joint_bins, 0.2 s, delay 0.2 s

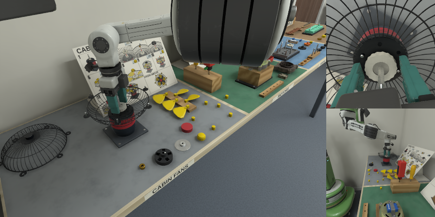R joints 57 78 -99 105 -104 85 13, 749 -15 127, 0 0 -100, -60 80 0, 56. Torso joints 515. Base. Camera 175 215 531, 65 -48 -59, -63 -78 -7

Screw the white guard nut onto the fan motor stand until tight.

127 132 124 128 130 123 45 152 129 128 128 128
